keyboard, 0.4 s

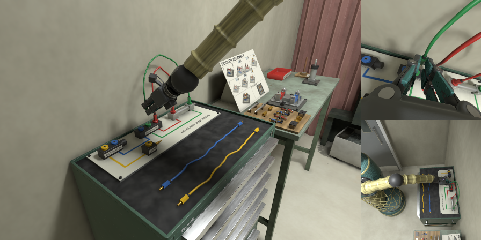R -130 360 798, -59 63 51, 65 -1 76, 13. Base. Camera 486, -2 47 88, 100 3 0

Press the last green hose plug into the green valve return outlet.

> d4 f34 s3 k1 x13
